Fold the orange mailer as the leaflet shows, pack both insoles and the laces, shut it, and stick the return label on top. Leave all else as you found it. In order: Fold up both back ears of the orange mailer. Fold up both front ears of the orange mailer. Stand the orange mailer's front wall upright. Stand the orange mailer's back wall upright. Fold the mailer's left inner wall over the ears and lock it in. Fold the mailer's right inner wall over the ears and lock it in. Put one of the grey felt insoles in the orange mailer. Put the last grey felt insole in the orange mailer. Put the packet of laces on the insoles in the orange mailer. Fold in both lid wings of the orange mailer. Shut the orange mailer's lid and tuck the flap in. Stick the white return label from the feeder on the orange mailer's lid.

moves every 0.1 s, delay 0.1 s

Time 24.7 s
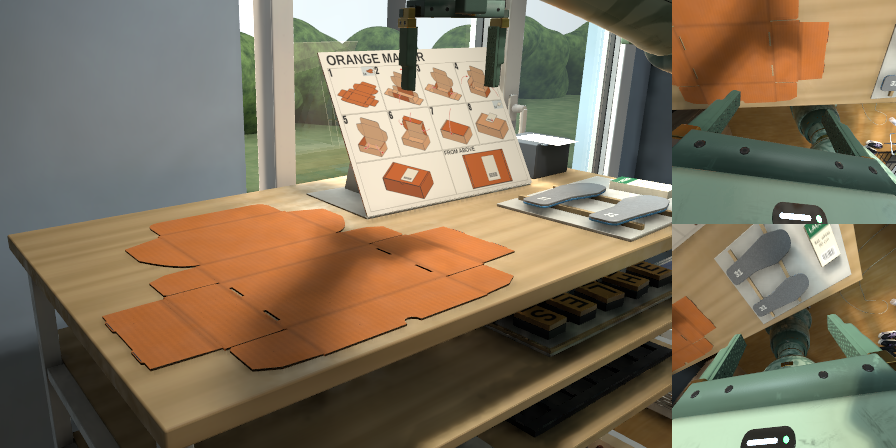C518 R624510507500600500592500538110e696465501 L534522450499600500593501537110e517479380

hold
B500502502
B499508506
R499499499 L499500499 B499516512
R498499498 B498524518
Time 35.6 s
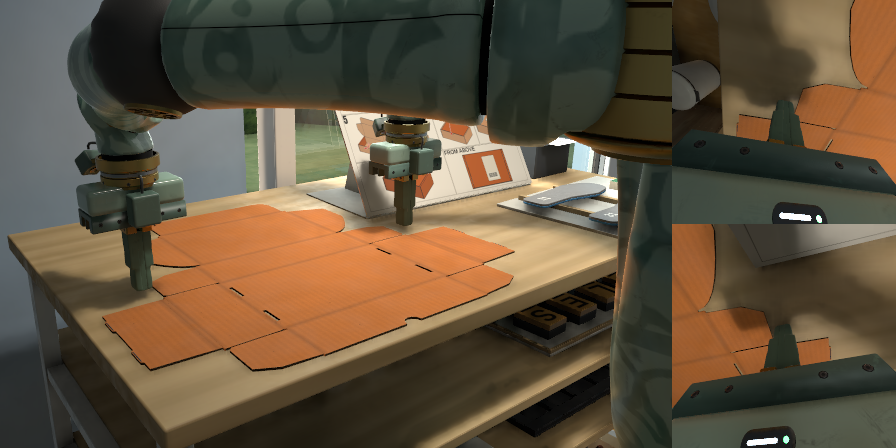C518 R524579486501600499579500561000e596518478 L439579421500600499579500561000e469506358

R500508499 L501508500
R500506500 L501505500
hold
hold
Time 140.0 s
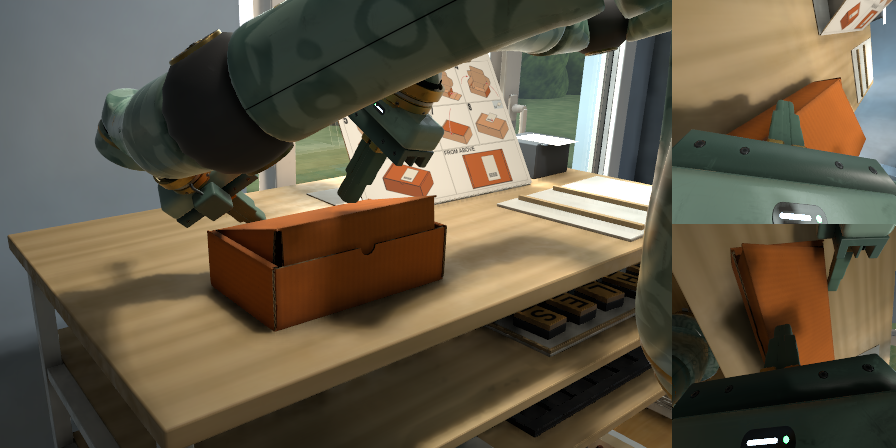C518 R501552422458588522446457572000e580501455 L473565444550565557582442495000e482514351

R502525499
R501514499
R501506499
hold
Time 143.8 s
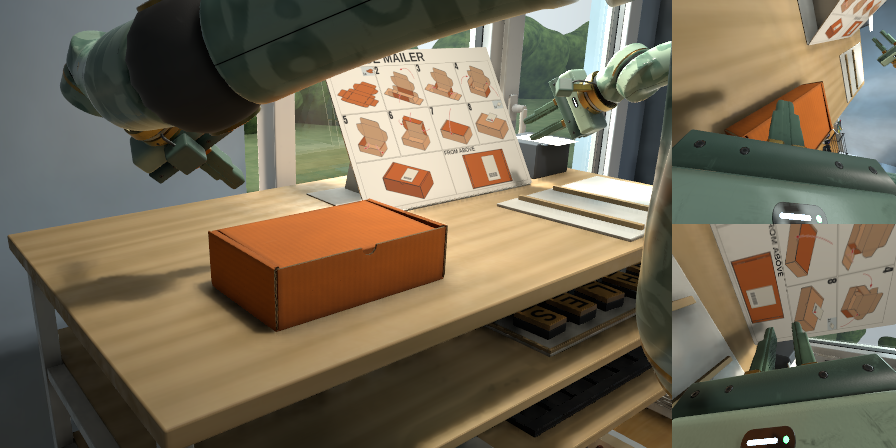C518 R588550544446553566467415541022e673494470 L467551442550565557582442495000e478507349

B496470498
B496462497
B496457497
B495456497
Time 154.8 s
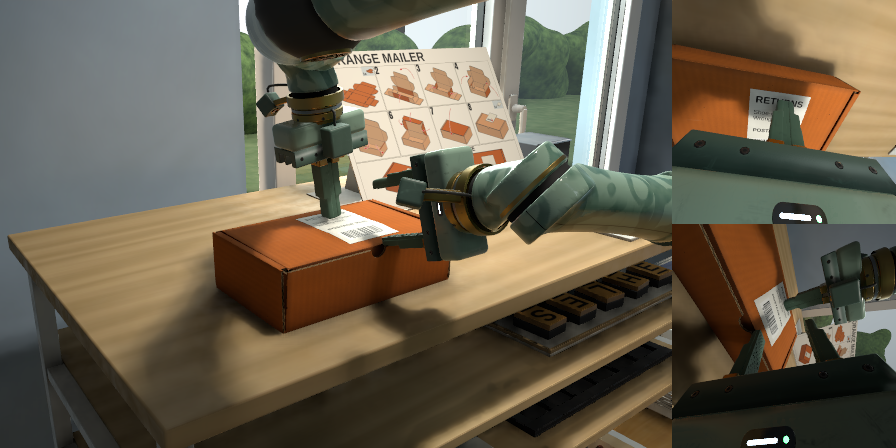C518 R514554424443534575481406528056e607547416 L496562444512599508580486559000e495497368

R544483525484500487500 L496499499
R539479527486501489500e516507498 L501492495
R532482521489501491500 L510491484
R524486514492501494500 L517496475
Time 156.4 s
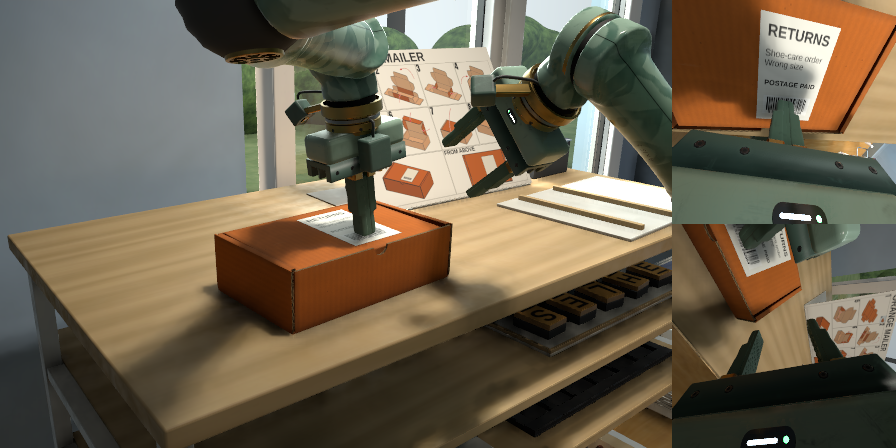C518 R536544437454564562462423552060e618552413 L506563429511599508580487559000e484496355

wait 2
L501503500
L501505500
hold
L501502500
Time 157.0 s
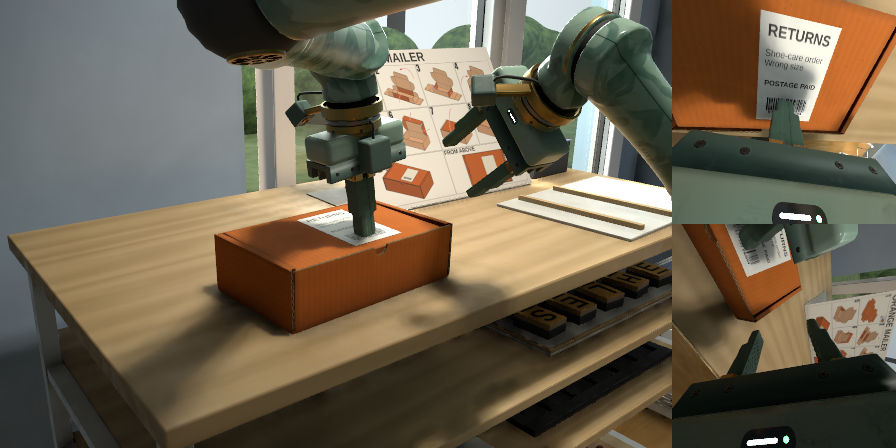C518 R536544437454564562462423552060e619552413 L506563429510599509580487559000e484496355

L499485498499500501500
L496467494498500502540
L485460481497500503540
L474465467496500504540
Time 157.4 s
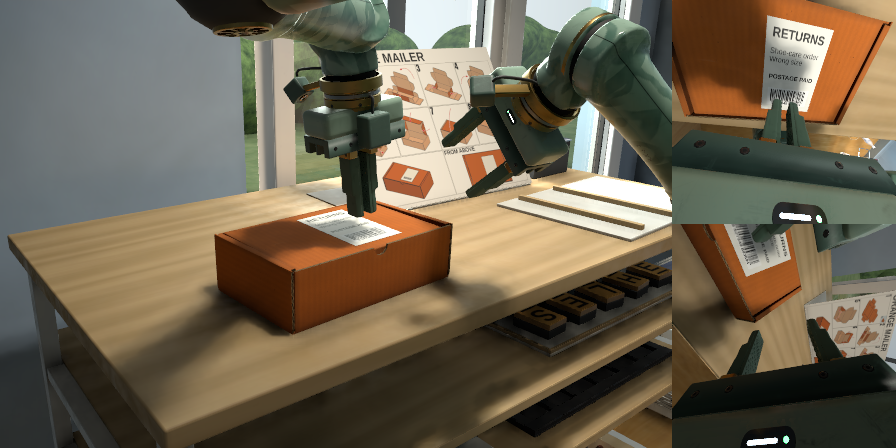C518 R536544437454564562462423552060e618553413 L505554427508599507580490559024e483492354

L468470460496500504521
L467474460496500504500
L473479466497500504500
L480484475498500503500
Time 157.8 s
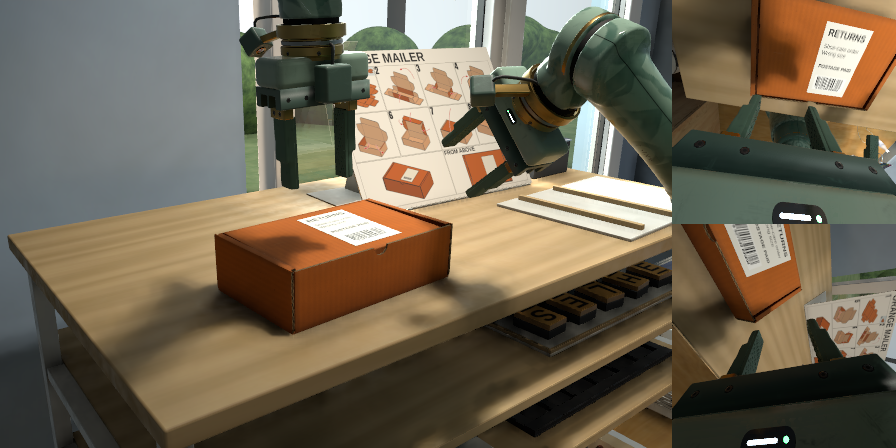C518 R536544437454564562462423552060e619552413 L491541410502600502580498560060e476482340

L489491486
hold
L500500500499500500500
hold
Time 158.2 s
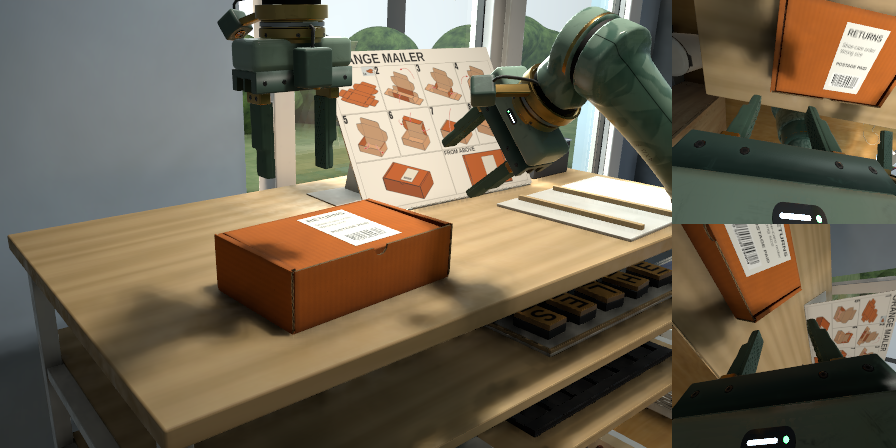C518 R536544437454564562462423552060e619552413 L487538405500600501580500560060e474479333

hold
L500499499
hold
hold
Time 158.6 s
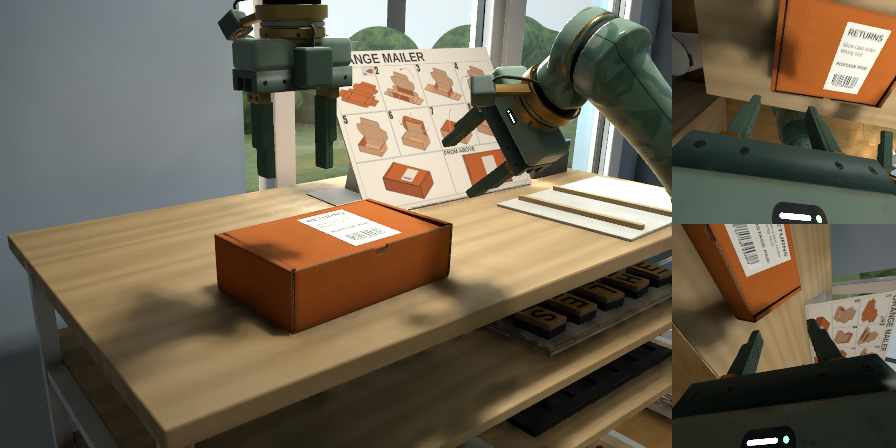C518 R536544437454564562462423552060e618552413 L487538405500600500580500560060e474479334

hold
hold
hold
hold
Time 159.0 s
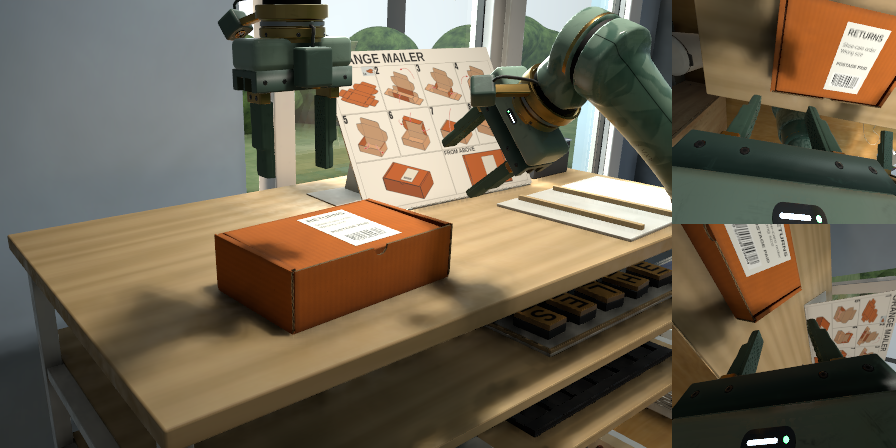C518 R536544437454564562462423552060e618552413 L487538405500600500580500560060e474479334

done
